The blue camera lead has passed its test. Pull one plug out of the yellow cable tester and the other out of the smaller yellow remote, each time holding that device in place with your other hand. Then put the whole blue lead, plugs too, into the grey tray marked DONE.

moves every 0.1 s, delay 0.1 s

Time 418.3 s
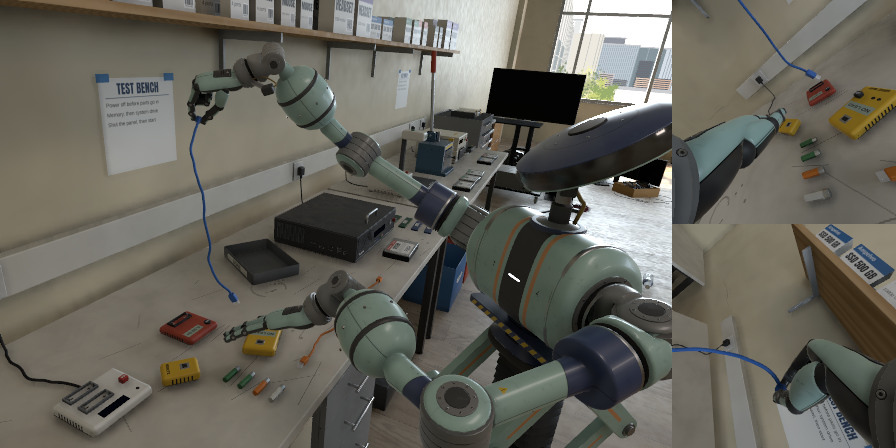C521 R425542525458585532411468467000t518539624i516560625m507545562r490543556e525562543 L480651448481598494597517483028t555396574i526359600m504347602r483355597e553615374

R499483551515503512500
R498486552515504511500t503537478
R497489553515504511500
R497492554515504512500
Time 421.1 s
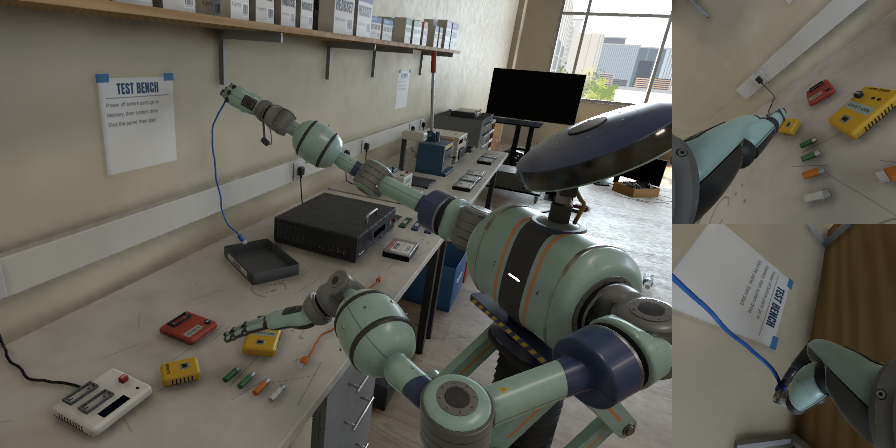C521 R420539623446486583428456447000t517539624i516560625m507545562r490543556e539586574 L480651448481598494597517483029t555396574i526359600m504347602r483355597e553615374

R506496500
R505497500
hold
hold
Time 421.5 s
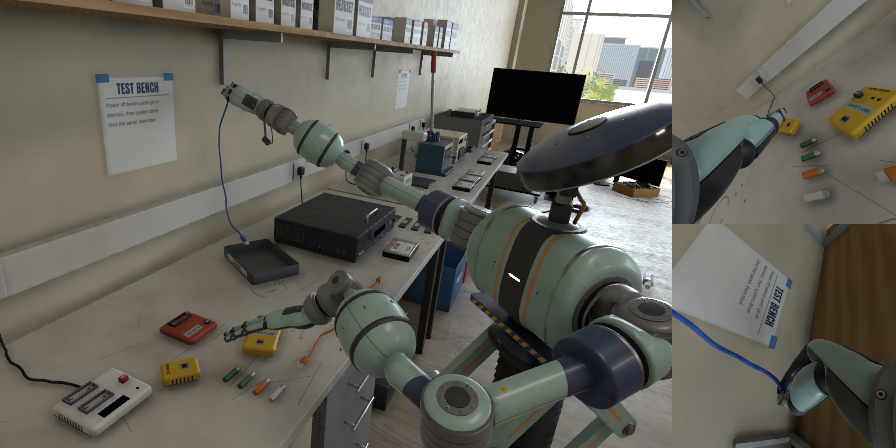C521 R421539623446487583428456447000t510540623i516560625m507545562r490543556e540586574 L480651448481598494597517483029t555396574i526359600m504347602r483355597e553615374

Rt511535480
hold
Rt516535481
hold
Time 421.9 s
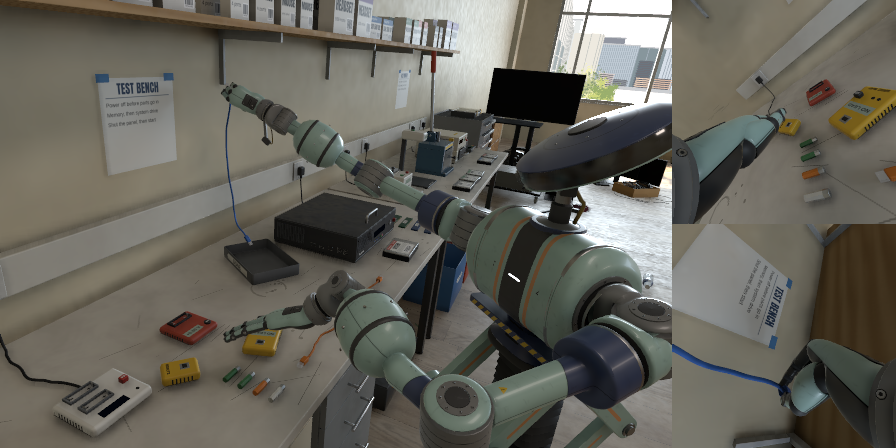C521 R421539623446486583428456447000t506541622i516559625m507545562r490543556e540586575 L480651448481598494597517483029t555396574i526359600m504347602r483355597e553615374

hold
hold
Rt516536480i508462477
hold
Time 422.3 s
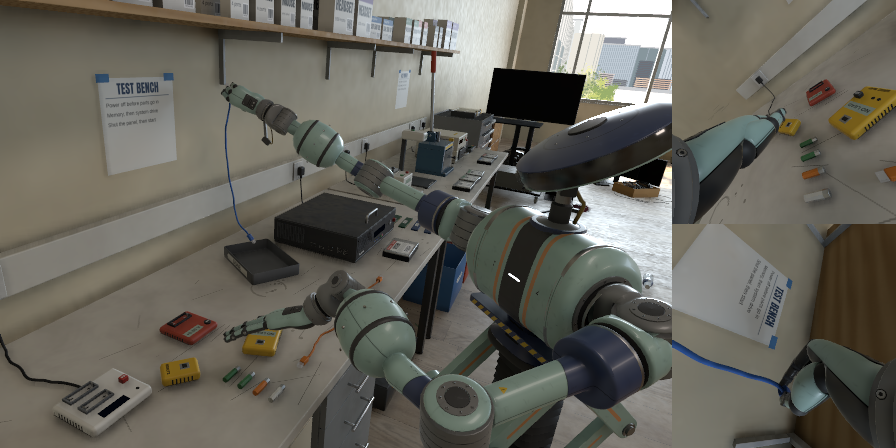C521 R421539623446486583428456447000t507541622i516559625m507545562r490543556e540586575 L480651448481598494597517483029t555396574i526359600m504347602r483355597e553615374

Rt517536480
hold
hold
hold
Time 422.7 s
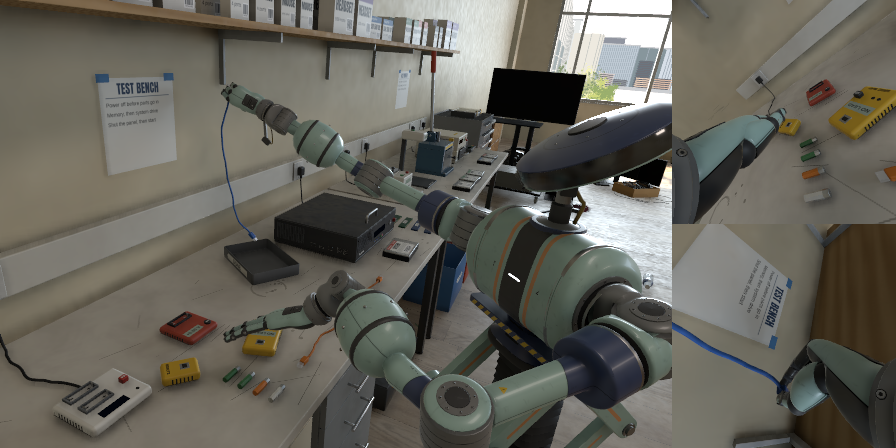C521 R421539623446486583428456447000t512539623i516560625m507545562r490543556e540586575 L480651448481598494597517483029t555396574i526359600m504347602r483355597e553615374

hold
hold
Rt501537479
hold
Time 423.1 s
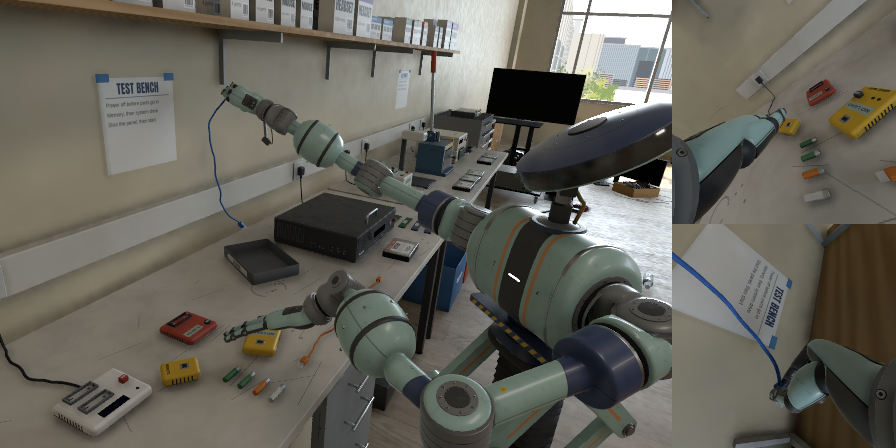C521 R421539623446486583428456447000t524540624i516559625m507545562r490543556e540586575 L480651448481598494597517483029t555396574i526359600m504347602r483355597e553615374

Rt497535479
hold
Rt496535480
hold
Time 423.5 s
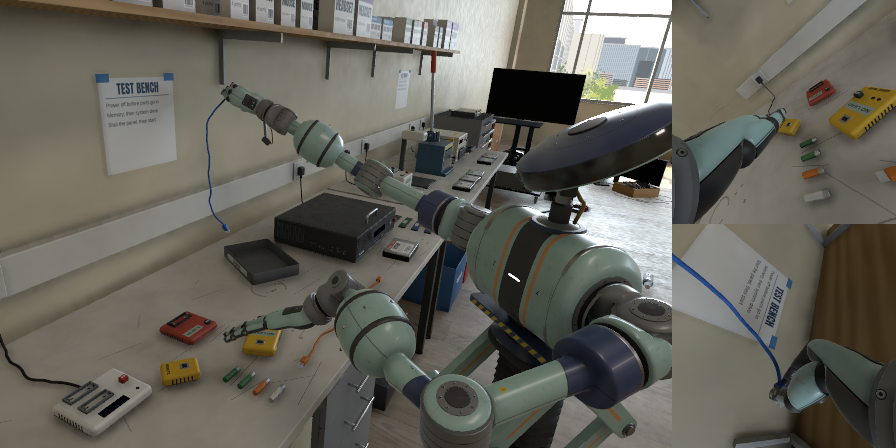C521 R421539623446486583428456447000t524540623i516559625m507545562r490543556e540586575 L480651448481598494597517483029t555396574i526359600m504347602r483355597e553615374

hold
Rt495535480i509461476
hold
hold
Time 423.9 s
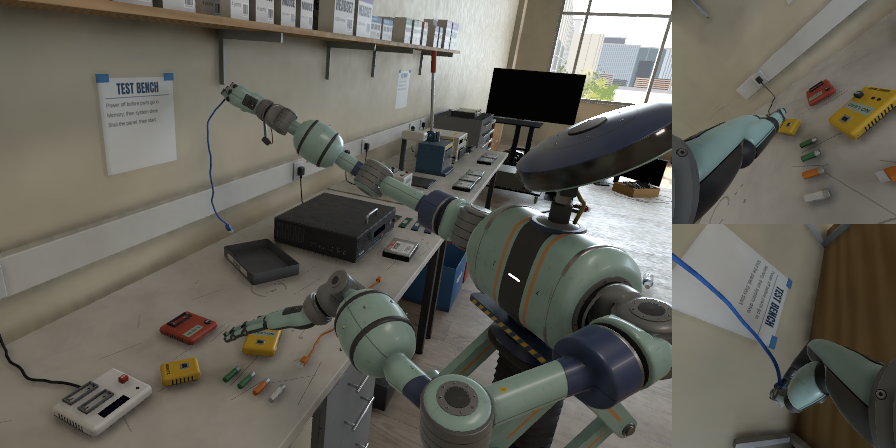C521 R421539623446486583428456447000t524540623i516560625m507545562r490543556e540586575 L480651448481598494597517483029t555396574i526358600m504347602r483355597e553615374

Rt494535480
hold
hold
hold
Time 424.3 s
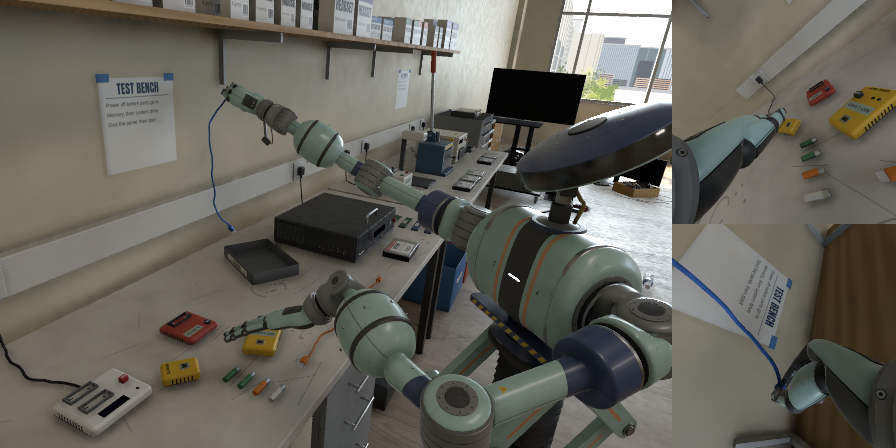C521 R421539623446486583428456447000t520540624i516560625m507545562r490543556e540586575 L480651448481598494597517483029t555396574i526358600m504347602r483355597e553615374

hold
hold
hold
Rt509535480
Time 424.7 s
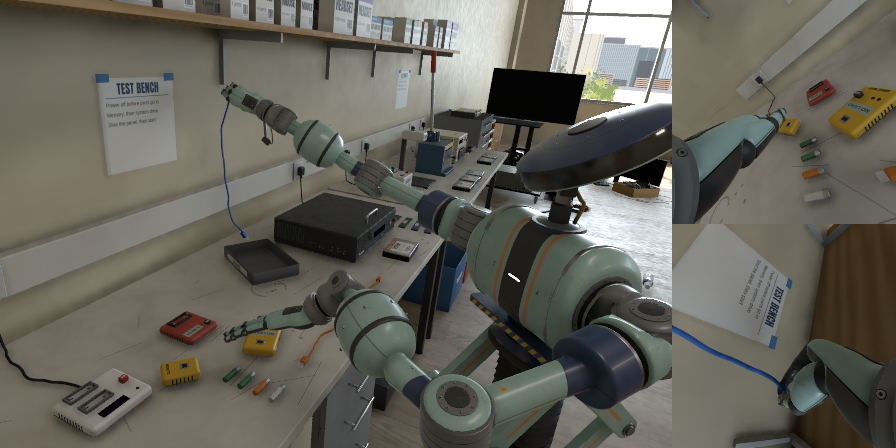C521 R421539623446486583428456447000t508540623i516560625m507545562r490543556e540586575 L480651448481598494597517483029t555396574i526358599m504347602r483355597e553615374

Rt513534481
Rt517534482i508462476
Rt520534482i507464477
Rt519536480i506467479
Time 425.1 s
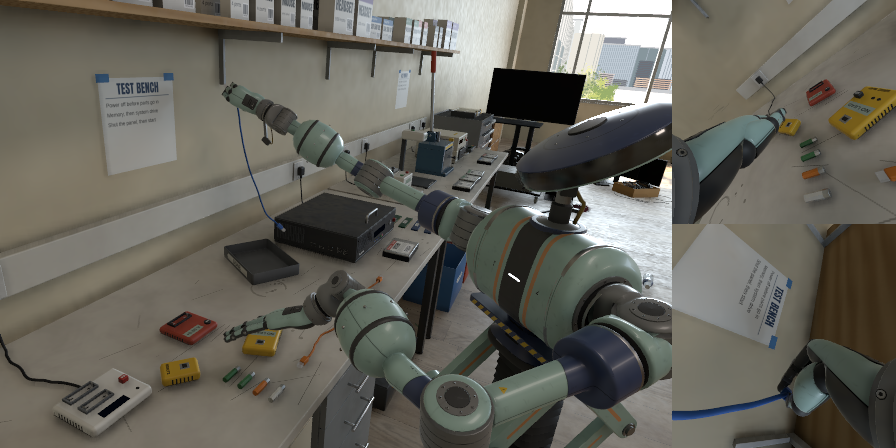C521 R421539623446486583428456447000t499543620i518552623m507545562r490543556e540586575 L480651448481598494597517483029t555396574i526358599m504347602r483355597e553615374

Rt521535482i505473482
Ri504480487
Rt520524488i501495498
Rt513511496i499505505r500501499
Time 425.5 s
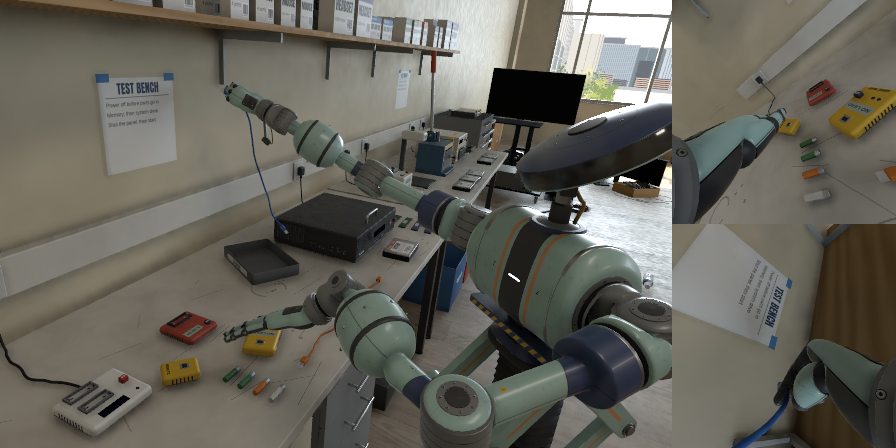C521 R421539623446486583428456447000t507559614i522527609m507547562r490543556e540586575 L480651448481598494597517483029t555396574i526358599m504347602r483355597e553615374

Rt508502501i497514510m499499499r500501498
Rt507498503i496516510r500501499
Rt507502500i498510506m500498500
Rt505478508i495524512m500496505r500498505
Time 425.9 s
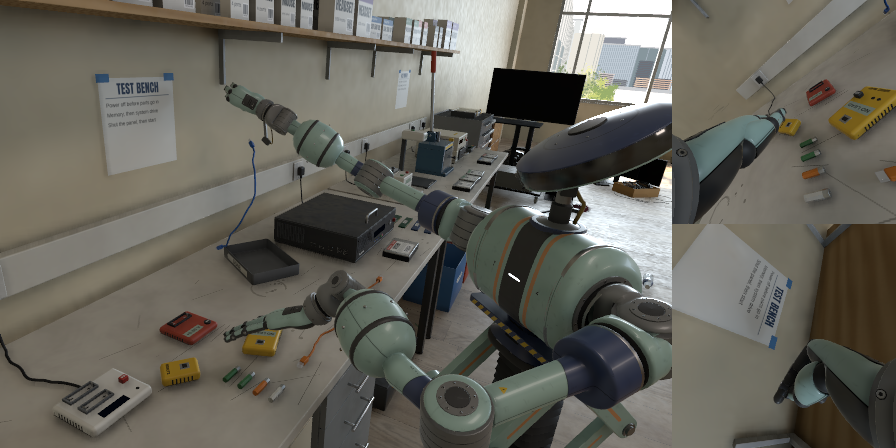C521 R421539623446486583428456447000t510557617i521533614m506548563r490544555e540586575 L480651448481598494597517483029t555396574i526358599m504347602r483355597e553615374

Rt505482508i496519512m500496511r500496511
Rt505485507
Rt506489505i498511506
Rt507491504
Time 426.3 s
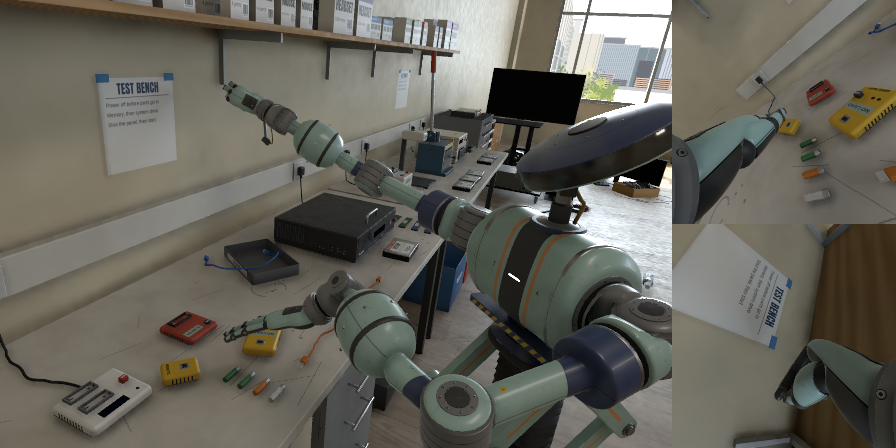C521 R421539623446487583428456447000t508550620i519541621m506544573r490540565e540586575 L480651448481598494597517483029t555396574i526358599m504347602r483355597e553615374

Rt506494503i499507503
Ri499508503 Li501498497
Rt506494503
Ri500509503
hold
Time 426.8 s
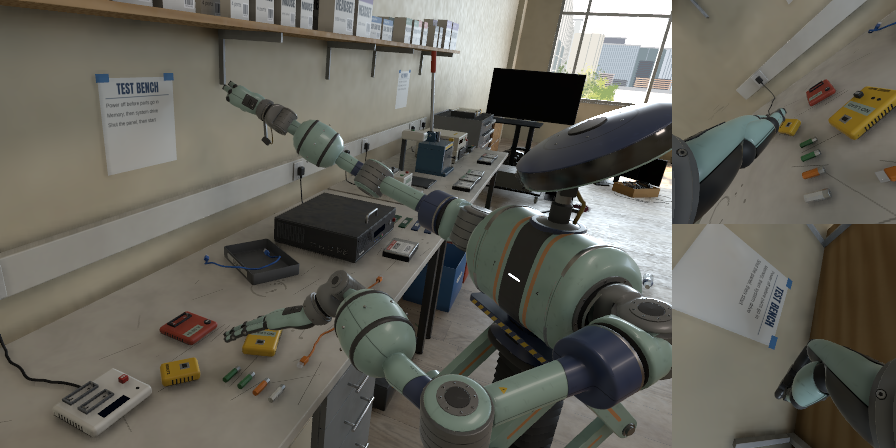C521 R421539623446487583428456447000t508548621i519544623m506544574r490540566e540586575 L480651448481598494597517483029t555396574i527359600m504347602r483355597e553615374

hold
Rt505494502
Ri500507502
hold
Rt504496502i501507503
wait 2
Rt503497501i501505502
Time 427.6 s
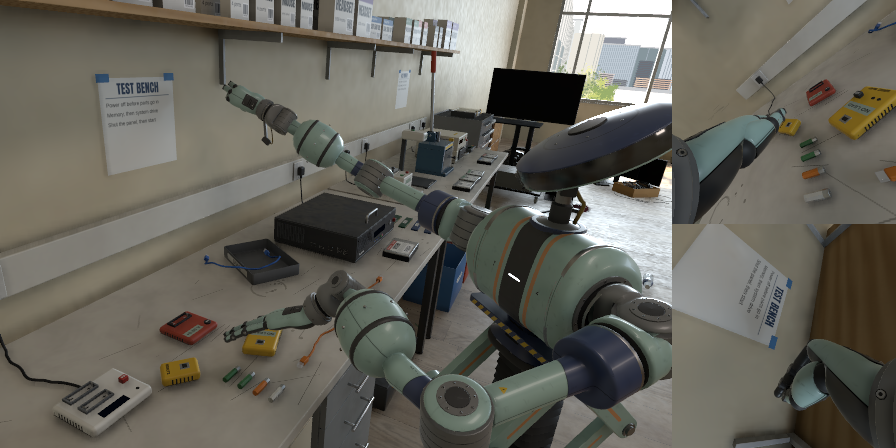C521 R421539623446487583428456447000t509548622i520545624m506544574r490540566e540586575 L480651448481598494597517483029t555396574i527359600m504347602r483355597e553615374

Rt503499500i501502501m500500498r500501498
Rm500500497r500500497
Rt503497501i501504501m500500497r500500497
Rr500500499
Rm500499500r500500501
Rm500500501
Rt502498501m500500501
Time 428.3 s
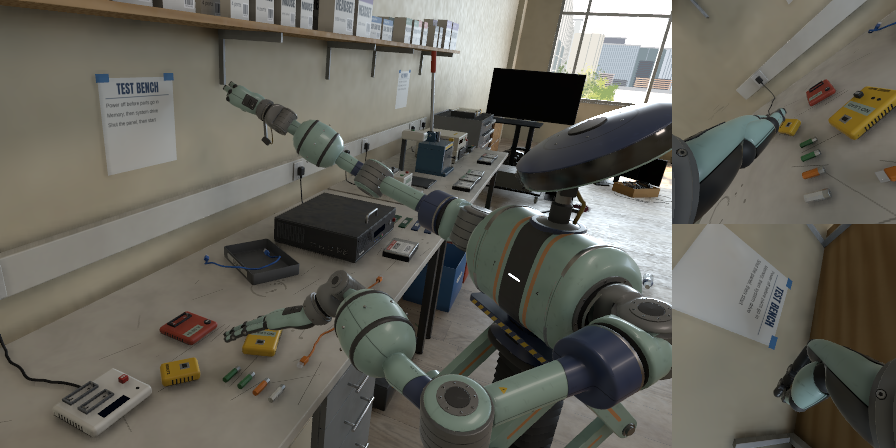C521 R421539623446487583428456447000t509547621i521544624m506543571r490540563e540586575 L480651448481598494597517483029t555396574i527359600m504347602r483355597e553615374

hold
hold
Rt502498501
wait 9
Ri501506502
hold
hold
Ri501505502
hold
hold
hold
